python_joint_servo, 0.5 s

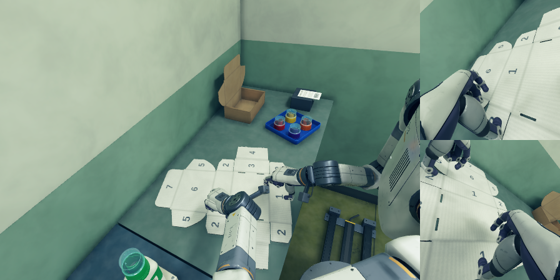R joints -2 9 -47 129 -34 -92 48, 394 -55 835, 17 -3 -99, 97 -17 17, 40, tips 16 10 117, 15 86 121, 6 43 75, -10 40 66, -21 39 60. L joints 74 44 -105 110 21 -45 73, 545 99 837, 16 -7 -99, -89 42 -17, 36, tips 16 -10 116, 16 -79 112, 6 -44 74, -10 -40 66, -21 -39 60. Torso joints 702. Base. Camera 283 508 1564, 43 -64 -64, -87 -49 -9
right.servo_j([-0.030, 0.160, -0.817, 2.244, -0.585, -1.607, 0.842])
right.gripper.move(0.040)
right.move_thumb(0.016, 0.010, 0.117)
right.move_index(0.015, 0.086, 0.121)
right.move_middle(0.006, 0.043, 0.075)
right.move_ring(-0.010, 0.040, 0.066)
right.move_little(-0.021, 0.039, 0.060)
left.servo_j([1.286, 0.772, -1.826, 1.927, 0.366, -0.788, 1.276])
left.gripper.move(0.036)
left.move_thumb(0.016, -0.010, 0.116)
left.move_index(0.016, -0.079, 0.112)
left.move_middle(0.006, -0.044, 0.074)
left.move_ring(-0.010, -0.040, 0.066)
left.move_little(-0.021, -0.039, 0.060)
torso.move(0.702)
base.move(0.000, 0.000, 0.000)

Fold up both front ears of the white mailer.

right.servo_j([0.010, 0.435, -0.699, 2.352, -0.140, -1.396, 0.642])
right.gripper.move(0.019)
right.move_thumb(0.017, 0.022, 0.106)
right.move_index(0.016, 0.070, 0.107)
left.servo_j([1.323, 0.843, -1.877, 2.026, 0.401, -0.685, 1.150])
left.gripper.move(0.018)
left.move_thumb(0.016, -0.023, 0.106)
left.move_index(0.017, -0.068, 0.108)
left.move_ring(-0.010, -0.041, 0.066)
